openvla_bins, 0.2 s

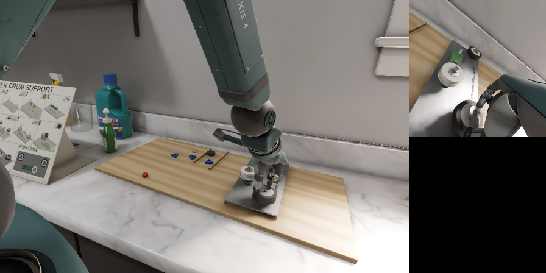R 152 130 537, -3 94 34, 75 -20 63, 9, tips 18 29 107, 18 63 108, 6 44 63. Base. Camera 362, 3 -94 -34

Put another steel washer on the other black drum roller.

128 128 128 128 128 128 0 128 128 128 128 128 128 128 128 128 128 128 128
